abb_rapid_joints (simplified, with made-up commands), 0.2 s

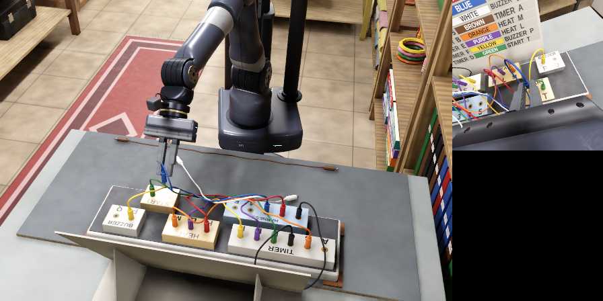R joints 25 27 73 14 37 -21, 631 -229 265, 68 -15 -72, -21 -98 1, 11. Torso joints 296. Base. Camera 1468 -109 1022, -77 2 -64, 2 100 1
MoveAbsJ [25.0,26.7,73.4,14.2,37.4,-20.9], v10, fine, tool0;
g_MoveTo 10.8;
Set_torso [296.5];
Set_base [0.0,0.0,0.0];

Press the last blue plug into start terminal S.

MoveAbsJ [25.1,27.8,76.5,15.8,33.0,-22.3], v150, fine, tool0;
g_MoveTo 0.0;
